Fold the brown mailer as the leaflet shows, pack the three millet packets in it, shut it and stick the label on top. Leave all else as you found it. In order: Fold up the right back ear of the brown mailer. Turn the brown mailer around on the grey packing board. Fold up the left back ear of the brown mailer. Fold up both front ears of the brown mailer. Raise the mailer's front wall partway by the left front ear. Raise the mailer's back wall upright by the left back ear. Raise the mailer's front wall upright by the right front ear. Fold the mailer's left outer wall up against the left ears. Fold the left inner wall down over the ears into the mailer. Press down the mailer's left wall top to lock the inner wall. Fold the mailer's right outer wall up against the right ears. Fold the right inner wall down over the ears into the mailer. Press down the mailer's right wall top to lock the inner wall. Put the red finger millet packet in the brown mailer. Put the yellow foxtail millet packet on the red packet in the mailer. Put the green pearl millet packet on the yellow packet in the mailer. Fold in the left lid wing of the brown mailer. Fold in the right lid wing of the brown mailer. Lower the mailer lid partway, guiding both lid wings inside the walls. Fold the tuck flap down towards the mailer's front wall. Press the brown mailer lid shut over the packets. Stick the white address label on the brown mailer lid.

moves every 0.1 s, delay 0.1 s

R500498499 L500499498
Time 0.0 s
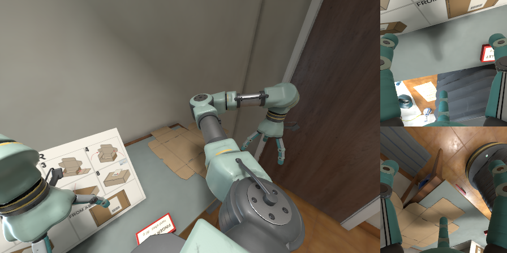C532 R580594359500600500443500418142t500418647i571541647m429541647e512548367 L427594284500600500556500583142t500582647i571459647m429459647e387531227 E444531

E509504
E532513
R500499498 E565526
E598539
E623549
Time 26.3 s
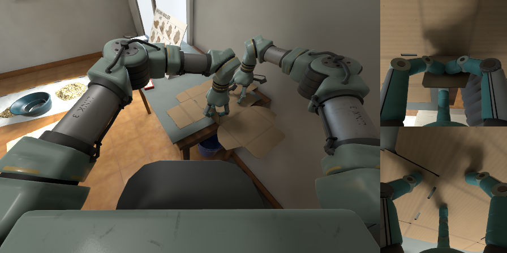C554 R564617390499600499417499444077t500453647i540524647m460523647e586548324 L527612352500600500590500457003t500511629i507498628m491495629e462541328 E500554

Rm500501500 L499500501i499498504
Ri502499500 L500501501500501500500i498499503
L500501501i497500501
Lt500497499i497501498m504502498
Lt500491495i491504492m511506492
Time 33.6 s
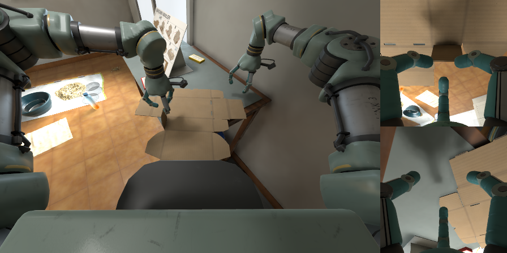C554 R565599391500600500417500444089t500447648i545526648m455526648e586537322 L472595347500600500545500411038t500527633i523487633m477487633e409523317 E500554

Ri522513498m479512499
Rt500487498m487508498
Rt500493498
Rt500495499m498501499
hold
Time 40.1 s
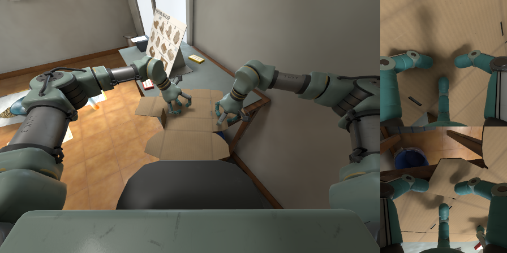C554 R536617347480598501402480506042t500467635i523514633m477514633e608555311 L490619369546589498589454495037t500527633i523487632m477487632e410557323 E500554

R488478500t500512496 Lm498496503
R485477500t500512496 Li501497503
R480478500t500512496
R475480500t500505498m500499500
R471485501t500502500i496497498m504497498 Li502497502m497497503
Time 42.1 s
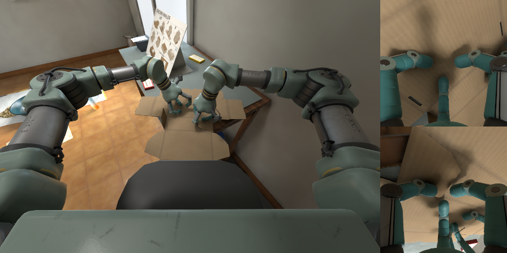C554 R510618349480598501402479505022t500481633i517510632m484510632e587556323 L491619369546589498588454495037t500527633i523487633m477487632e411557323 E500554

R504480499
R507462499t500494501i503502500m496502500 L500503498
R510448499 L500492498m494494504
R511447499t500497499 L500480498
R509462499t500501499 L500479498i503497502
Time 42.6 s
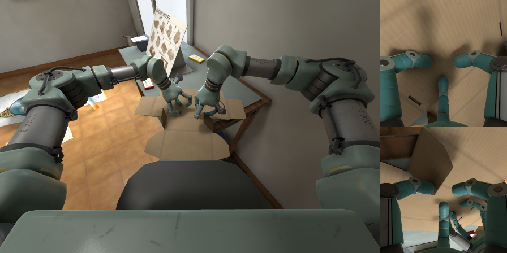C554 R512606348479598501402479505032t500474634i520512632m480512632e589550322 L491618368546589498589454495042t500527633i525484634m474484635e411556323 E500554

R505479498t500502499 Li499502499m501502499
Li497503498m504504497
Lm504504497
Lm503503498
hold
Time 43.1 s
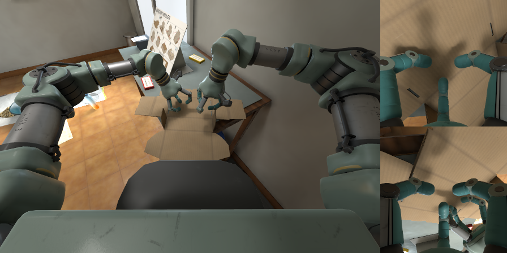C554 R514599348479598501402479505031t500476633i520512632m479512632e591544321 L491613368547588498588453495040t500527633i524486633m475485633e410554323 E500554

hold
hold
R509498512502500500500t500497499i503502500m497502500 L490493507498492501500
R518497527503500500500 L480487517496482503500
R531496546505500500500t500497500 L468480530495471505500
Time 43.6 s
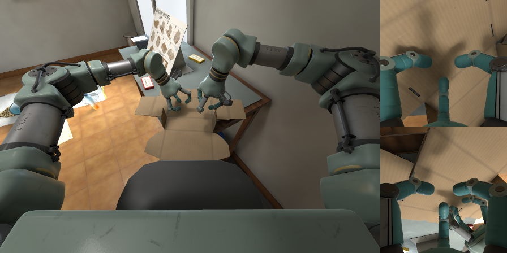C554 R516598350479598502402479505034t500475632i521513632m478513632e591544321 L489612369546589499589454500039t500527633i524486633m476486633e410553323 E500554

R538496557506500500500 L461477537493464506500
R543495563507500500500 L456474542493460507500
R544495565508500499500 L454474543492458508500
R545498565508500499500 L454477543492457508500
R543504563508501499500 L455485542493458508500
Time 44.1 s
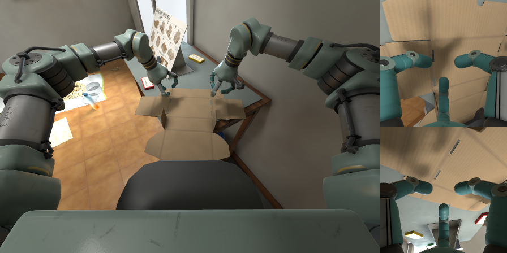C554 R532597376480597510402479503038t500473633i523514633m476514633e594542319 L471603387534593511578465552039t500527633i524486633m476486633e409545322 E500554

R535524551507501500500 L464509533494466506500
R525544537505500500500 L475533523496477505500
R514552520 L487543511498488503500
R505544508502500499500 L495538504
R501526501 L498522499
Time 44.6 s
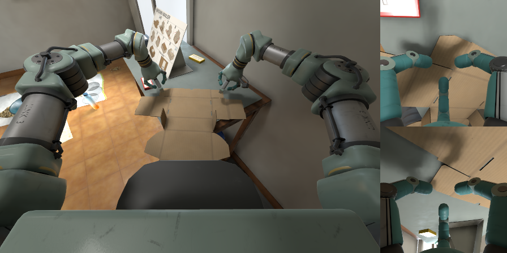C554 R545611394480596517402479502038t500473633i523514633m476514633e590550321 L459611399522596515554475581039t500527633i524486633m476486633e417546324 E500554

R499511498
L500502497
hold
hold
hold
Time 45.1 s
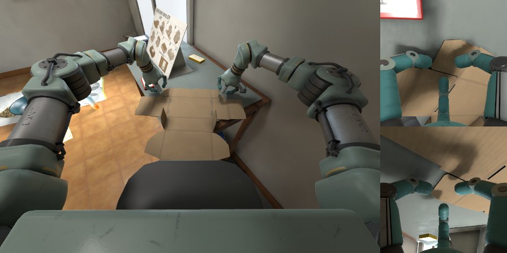C554 R545616395480596518402480502038t500473633i523514633m476514633e590554322 L459616399521596516553475581039t500527633i524486633m476486633e417550325 E500554

R497506498 L499506499
R494513498 L500513498
R490513498 L504513498
R487507499 L510507498
R486501499 L513501497
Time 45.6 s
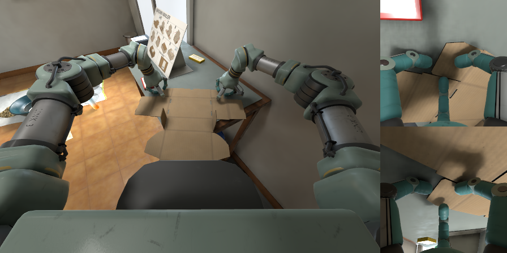C554 R543620394480596518402480502038t500473632i523514633m476514633e589556322 L459620399521596516554475581039t500527633i524486632m476486633e418552325 E500554

R486499498 L513499497
R490497498t500501500 L509496497
R492494499 L507494498i497502500
R493491499t500506498 L506491498i495503499
R493487498t500508498 L505487498i493505498
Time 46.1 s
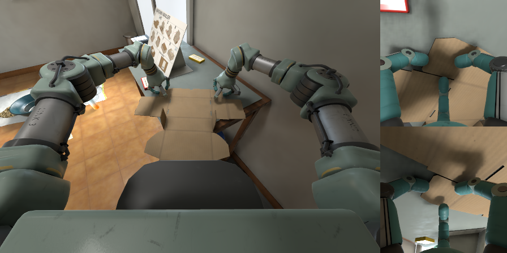C554 R539619395481597518402481502042t500467635i523514633m476514633e586556323 L462619399521597516553475581043t500527633i530483635m476486633e420552326 E500554

R492482498t500509497 L507483497i490506497
R491479497t500511496 L509479497i488507496
R487477498t500512495 L513477496i487508495
R482478498t500512495 L517477496i485509494
R477479498t500512495 L523479496i484510493
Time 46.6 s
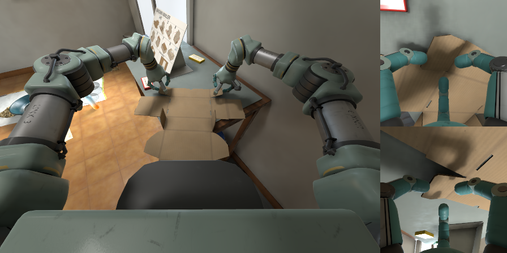C554 R538613395481596519402481502041t500468634i523514633m476514633e586552323 L464612399520597516553475581044t500527633i531482636m476486633e420548326 E500554

R472482498t500506498 L528481496t500498500i493503499m502501500
R468488498i496497498m504497498 L533487496t500497498i493503499m505503497
R467493499i495497497m506497497 L535494496t500496498i496501500m506503497
R467500500t500500502i494496497m506497497 L536501496t500496498i496501500m506503497
R467506500t500500502i495497498m505497498 L534507496t500496499i498499501m505503498
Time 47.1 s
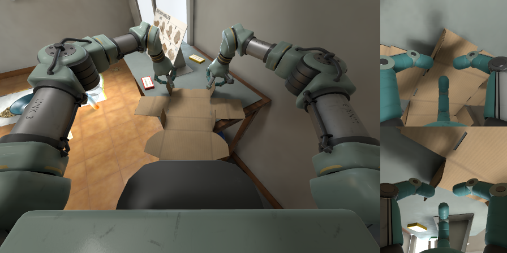C554 R527604396481596519402480501029t500477628i520511630m480511631e579547326 L475604399521596516554475581031t500524631i522489629m481489630e427543328 E500554

R469513499t500500503i496497499m504497499 L531513496t500496500i499498502m504503499
R472519499t500500503i496497499m504497499 L527519497t500496500i499498502m504503499
R477522500t500502502i496498499m504498499 L522521497i498499501m503502500
R481520499t500502501i499500501m501500501 L518520497i499500501m501500501
R486519498t500502501i499500501m500500501 L514519496t500499500m501500501
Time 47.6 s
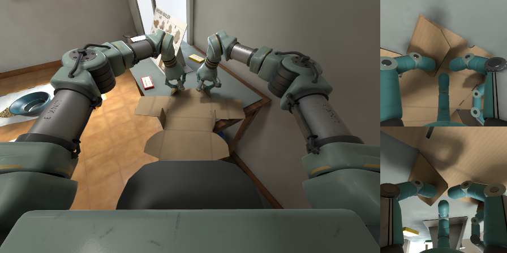C554 R515611396481596518402480502018t500480630i513508629m486508629e568550328 L487610397521596516554475581021t500518630i519489629m487493629e436546328 E500554

R491518498m501499501 L509518497t500498500i499501501
R495514498t500500502i504502503m497502503 L505514498t500498500i498501500m502501500
R497510499t500499503i504502503 L502511498t500498499i497502499m502501499
R499505499 Lt500503502i499500503m495497503
R500502499 L500502498i499500504m495497503
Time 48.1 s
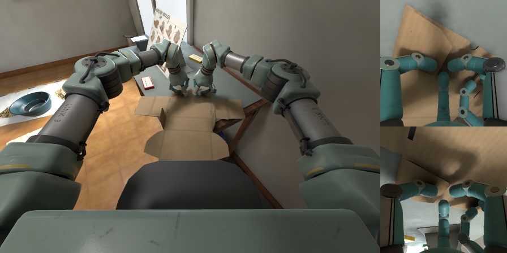C554 R511617396480596518402480502022t500481632i516509632m484509632e565555328 L490617397521596516554475581017t500516630i517490629m488493630e439551329 E500554

Rt500499501 Li500500504
R501497498t500497501i501501500m498501500 L499497498t500503501i502499503m497498501
R504480498t500496501 L496480499
R507461498t500494501i503502500m497502500 L493462499t500504500i504497502m497498500
R511447498t500495500 L489447499i505497501m497499500
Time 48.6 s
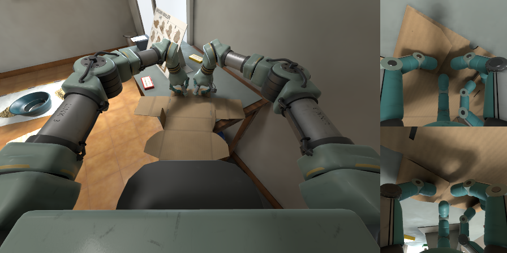C554 R512617396481596518402480502025t500479633i518510632m482511632e565555328 L490616397521596516554475581025t500521633i517490634m482490633e439550329 E500554

R511446496t500497499 L489446497i503498500m498499500
R509462497t500501499m499500500 L491461497i501500498
R505480498
hold
R500498499
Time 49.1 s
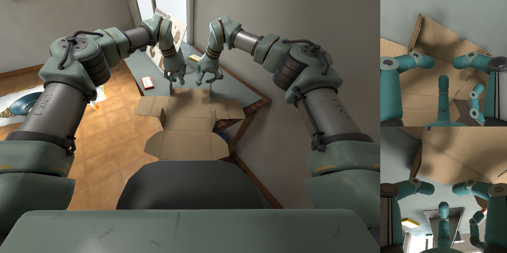C554 R516599396480596518402480502031t500476633i520512633m480512632e569544328 L486598397521596516554475581031t500524632i521488633m480488633e435539328 E500554

hold
hold
hold
hold
R500499498 L499498497
hold
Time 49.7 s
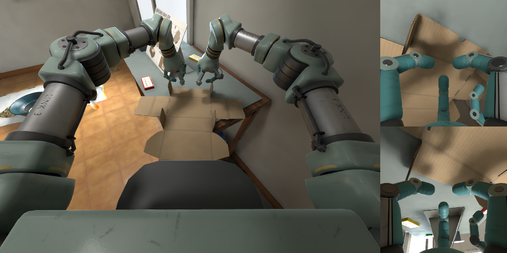C554 R515599396480596518402480502031t500476633i520512633m480512632e569544328 L486598397521596516554475581031t500524632i521488633m480488633e435539328 E500554

R500499497
hold
hold
hold
R504498500501494497500 L503498491501509498500t500503500i503498500m497498500
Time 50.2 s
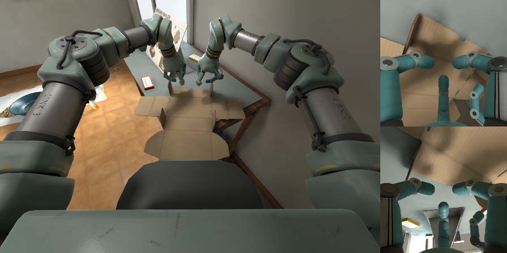C554 R515599395480596518402480502031t500476633i520512633m480512632e569544328 L486598397521596516554475581031t500524632i521488633m480488633e435539328 E500554

R508499501502486494500 L506499484503520496500
R512499502504478491500 L510499475505533493500t500503500
R514499502504472489500 L512499469506541492500
R516499503505469487500 L514498466507546491500
R517500503505468486500 L515498465507548491500
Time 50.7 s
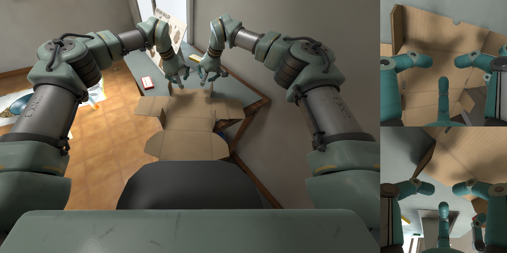C554 R519599397485597518403489480031t500476633i520512633m480512632e568542328 L489598390532594512574468559038t500527632i524487633m477487633e427541327 E500554

R518499503505468486500 L516500465507548491500
R518499503505467486500 L515505465506547491500
R518500503505467486500 L515518468506544491500
R517500503505468487500 L513530472505539492500
R514499502504474489500 L509537481504527495500
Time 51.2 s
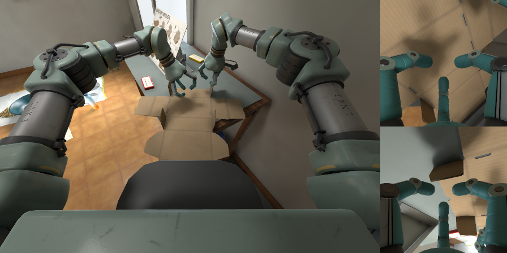C554 R526599398495598520420508440031t500476633i520512633m480512632e568539327 L496599377545589495589455501038t500527632i524486633m477487633e422546326 E500554

R511501501503480491500t500503500i498499500m502499500 L504535490502514497500
R506510500502488495500t500503499i497498499m503498499 L501531496
R502519499t500503500i497498500m503499500 L500526498
R500525498t500501499i498499499m502499499 L500520498
R499523499t500505497i493496496m506496496 L500514498
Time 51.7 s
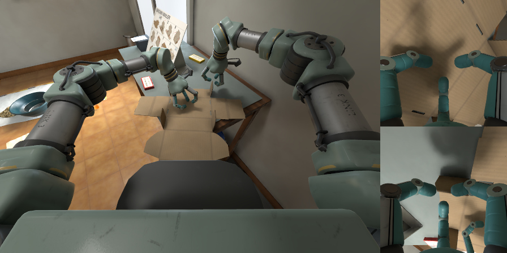C554 R531602400501597524446521419025t500479632i518510632m482510632e570539327 L499615371548586484582450473038t500527632i524486633m477487633e424556327 E500554

R499517499t500504501i496498501m504498501 L500509498
R498510498i497498501 L500505498
Rt500502502i498499502m502499502 L500504498
Rt500504500i496498500m504498500 Lm499499501
R500500499t500505500i496498500m504497500 Li500498501m499498501
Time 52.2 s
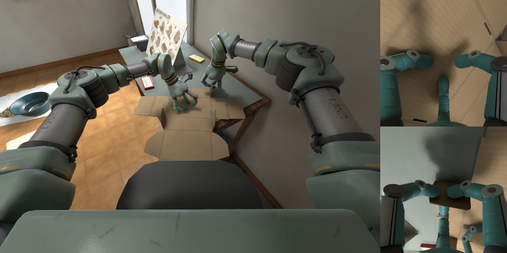C554 R531610400501597524446521419015t500484633i513508632m487508633e570544328 L499619371548587485582450473037t500527632i524488632m477488632e424558327 E500554

Rt500505500i496498500m504497500
Rt500505500i496498500m504497500 Lm499497502
Rt500505500i498499500m500500499 Li500497502
Rt500505500i501500500m499500500 Lm499496502
Rt500506499 L500503498
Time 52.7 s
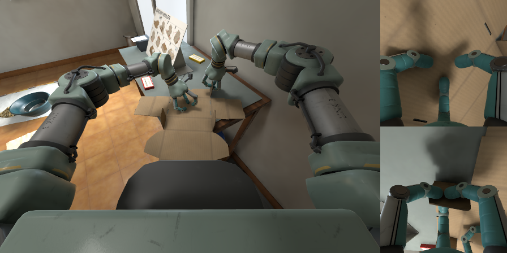C554 R531610400501597524446521419005t500490633i509505633m490506633e570544328 L499619371548587485582450473037t500527632i523488632m477488631e425558327 E500554

Rt500504496i493496495m508496495 Li500496502m499496502
Rt500508492i487492490m514492489 Lm499496503
Rt500511489i483490485m519489484
R500498498501500500500 Lm499495503
R499496495502500500500i485492487 Li501496502
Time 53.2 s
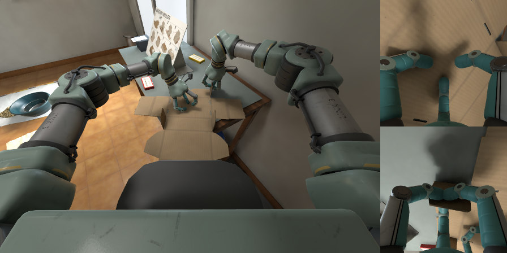C554 R531610400501597524446521419001t500493632i506503631m490506632e569544328 L499618371548587485582450473038t500527632i523487632m477487632e425558327 E500554

R499494490503500500500
R499492486504500500500
R499491482505500500500 Li501496503m499495503
R499491479505500500500
R498492477506499500500
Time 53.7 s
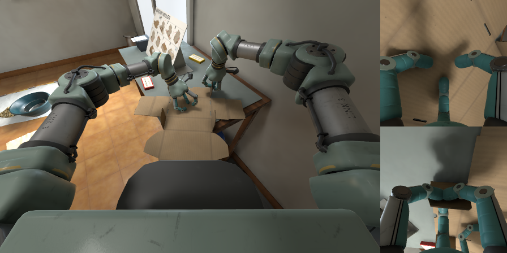C554 R530608397502596529445525420000t500493632i506503631m490505633e575542326 L499618371547587485582450473038t500527632i523487632m476487632e425558327 E500554

R497493475506499500500 Li503495502
R496495474507499500500 Lm501494502
R496499473506500500500
R496503473506500500500 Li504495502
R497507474506499500500 Li504495502m502494502
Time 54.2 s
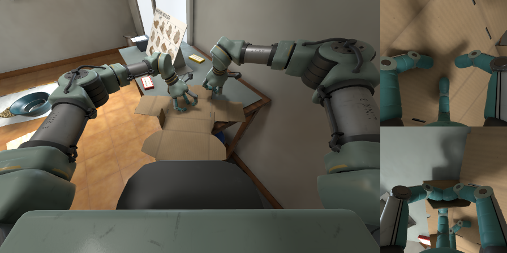C554 R530606388502592538446533423000t500493631i505502631m489505633e584539324 L499618371547587484582450473038t500527632i522487633m475487633e424558327 E500554

R497511476506499500500
R498514478505499499500 Li504495502
R498516481504500499500 Li504495502m502494502
R499517484504500499500
R499517488503500500500t500511492m519492485 Lm502494501
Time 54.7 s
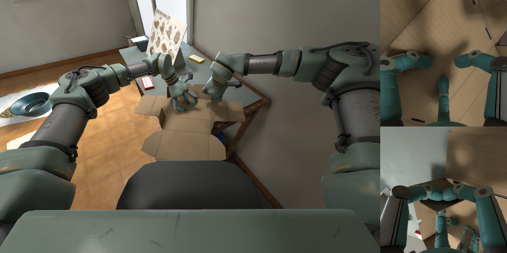C554 R529608380502588547446541426001t500493631i505502631m488502633e589540322 L499618371547587484582450473039t500527632i523486633m476486633e425558328 E500554

R500515493t500505495i492496492m514495490
R501511497500500500500t500495500i504502498m503502496
Rt500487503i512507502m495506500
Rt500486504i512508503m494510502
Rt500489502m493509502 Li504496502m502495501
